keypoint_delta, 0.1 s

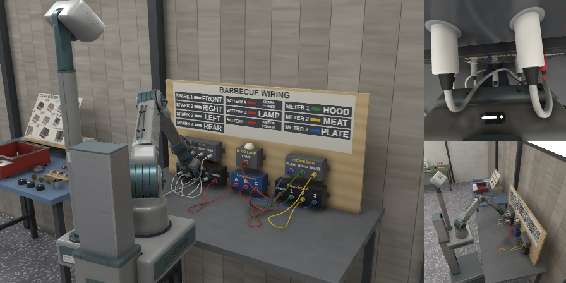R -95 723 1984, 29 83 48, 84 2 -54, 12. Camera 773, 0 27 96, 100 2 0

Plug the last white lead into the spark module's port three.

R502500501509500492489500505
